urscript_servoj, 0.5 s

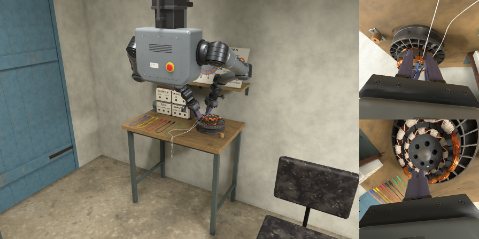R joints 67 13 -99 66 -49 -9 -19, 539 11 143, 13 31 -94, -37 -87 -34, 3. L joints 44 33 -84 100 -35 -50 93, 452 51 137, 43 -22 -87, 45 89 0, 28. Torso joints 596. Base. Camera -1243 -782 869, 80 47 -37, 50 -86 0
servoj([1.1656, 0.2226, -1.7213, 1.1544, -0.8542, -0.1619, -0.3288]) # right
rq_move(248) # right
servoj([0.7662, 0.5792, -1.4605, 1.7449, -0.6074, -0.8662, 1.6295]) # left
rq_move(180) # left
set_torso([0.596])
set_base([0.000, 0.000, 0.0000])

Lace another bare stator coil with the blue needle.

servoj([1.1653, 0.2228, -1.7212, 1.1548, -0.8541, -0.1628, -0.3278]) # right
rq_move(255) # right
servoj([0.7749, 0.5497, -1.4498, 1.6875, -0.6098, -0.8401, 1.6132]) # left
rq_move(218) # left
